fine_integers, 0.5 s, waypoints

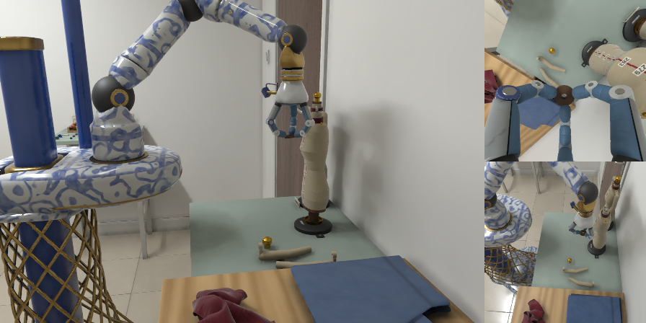R 532 -101 319, 0 0 -100, 99 14 0, 27, tips 0 -23 132, 18 10 132, -18 10 131. Base. Camera 260 -1120 533, 13 96 -26, 99 -14 -2
53174,-10066,31880,-20559,-23751,-75,2653,0,-2268,13205,1819,969,13164,-1781,1015,13119,0,0,0

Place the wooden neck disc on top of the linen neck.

59098,-4257,39941,-22017,-22393,-72,1155,0,-1870,13006,1517,766,13066,-1585,712,13027,-19,-25,0
